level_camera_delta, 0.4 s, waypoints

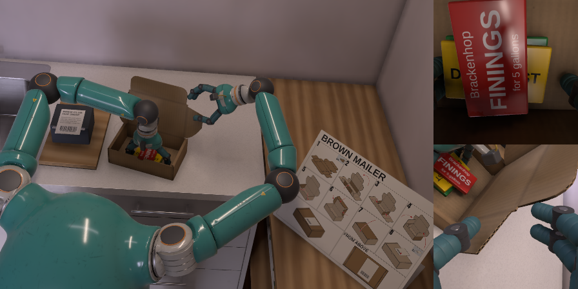R 42 1138 1344, -77 58 27, -23 -65 73, 48, tips 0 -33 145, 12 32 147, -12 32 147. L -94 1316 1276, 3 99 14, 95 1 -31, 107, tips 0 62 145, 12 -62 147, -12 -63 146. Base. Camera 2246, 6 69 72, 100 -9 0

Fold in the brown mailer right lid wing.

R471500515502495500501t500500501i500500500m500501501 L499512500500500501499t500501500i500501500m500504502 B500500500
